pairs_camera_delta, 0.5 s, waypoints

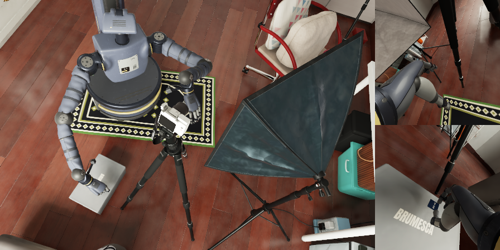R -519 387 1618, -14 44 89, 90 44 -8, 10, tips 18 29 107, 18 63 108, 6 45 63, -10 42 56, -22 42 51. L 1 -63 1476, -14 44 89, -48 -81 33, 96, tips 15 12 123, 21 -106 124, 4 -106 125, -13 -107 122, -28 -104 102. Camera 1817, 14 -44 -89

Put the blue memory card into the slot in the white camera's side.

R: position x=+17 y=-54 z=-108 grip=-10 thumb thumb_x=+0 thumb_y=+7 thumb_z=-4 index index_x=+1 index_y=-9 index_z=-4 middle middle_x=+0 middle_y=+0 middle_z=+0 ring ring_x=+0 ring_y=+0 ring_z=+0 little little_x=+1 little_y=+0 little_z=+0 | L: position x=+17 y=-55 z=-108
